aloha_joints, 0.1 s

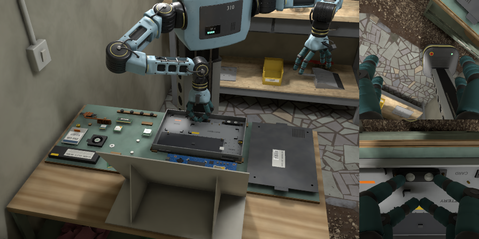R joints 70 62 -96 136 59 -83 23, 342 -192 48, 10 -7 -99, 56 83 0, 39, tips 19 -27 131, 19 28 131, -19 8 126, -19 -7 126. L joints 96 71 -86 121 -84 97 -39, 414 269 219, 0 0 -100, 0 -100 0, 112, tips 19 66 131, 19 -66 131, -19 -66 131, -19 66 131. Torso joints 737. Base. Camera 1407 -665 925, -75 27 -60, 36 93 -3
[1.683, 1.231, -1.503, 2.115, -1.460, 1.693, -0.679, 1.00, 0.019, 0.066, 0.131, 0.019, -0.066, 0.131, -0.019, -0.066, 0.131, -0.019, 0.066, 0.131, 1.219, 1.074, -1.678, 2.382, 1.022, -1.452, 0.393, 0.35, 0.019, -0.027, 0.131, 0.019, 0.028, 0.131, -0.019, 0.008, 0.126, -0.019, -0.007, 0.126, 0.737, 0.000, 0.000, 0.000]

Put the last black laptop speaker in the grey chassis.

[1.684, 1.230, -1.503, 2.114, -1.460, 1.694, -0.679, 1.00, 0.019, 0.066, 0.131, 0.019, -0.066, 0.131, -0.019, -0.066, 0.131, -0.019, 0.066, 0.131, 1.219, 1.073, -1.678, 2.382, 1.022, -1.455, 0.394, 0.22, 0.019, -0.021, 0.129, 0.019, 0.017, 0.128, -0.019, 0.018, 0.129, -0.019, -0.018, 0.129, 0.737, 0.000, 0.000, 0.000]
